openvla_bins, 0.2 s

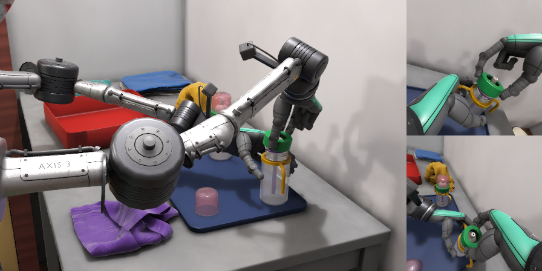R 148 4 1022, -24 86 46, 44 -33 84, 48, tips 15 14 124, 23 77 125, 6 78 125, -10 43 56, -22 42 51. L 145 68 1050, 48 69 -54, -84 20 -50, 69, tips 15 -5 125, 21 -89 125, 4 -89 125, -12 -89 121, -28 -91 109. Base. Camera 530, 1 -93 -38

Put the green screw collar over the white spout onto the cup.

128 128 128 128 129 130 87 128 128 128 128 128 128 128 128 128 128 128 128 128 128 128 128 128 128 128 128 128 183 128 128 128 128 128 128 128 128 128 128 128 128 128 128 128 128 128 128
